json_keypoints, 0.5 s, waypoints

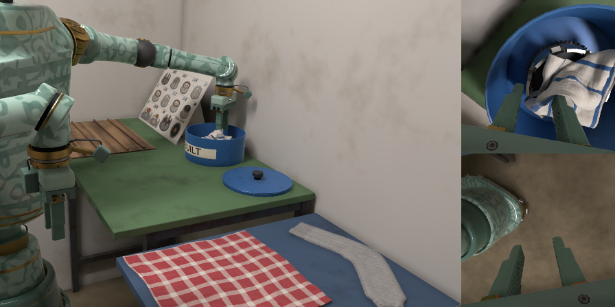R 301 -240 137, 0 0 -100, 71 -71 0, 36. L 419 659 99, 0 0 -100, -25 -97 0, 36. Base. Camera 711 -893 537, -15 93 -32, 98 18 7
{"right": {"points": [300.9, -240.2, 257.1, 280.7, -220.0, 137.2, 320.6, -259.7, 137.0]}, "left": {"points": [418.8, 658.8, 218.7, 411.4, 631.6, 98.7, 425.6, 685.9, 98.6]}, "base": [0.0, 0.0, 0.000]}

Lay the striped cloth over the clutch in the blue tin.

{"right": {"points": [300.3, -239.8, 257.9, 280.2, -219.5, 138.0, 320.0, -259.3, 137.8]}, "left": {"points": [418.7, 658.7, 270.7, 411.1, 631.7, 150.7, 425.5, 686.0, 150.7]}, "base": [0.4, 0.0, 0.000]}
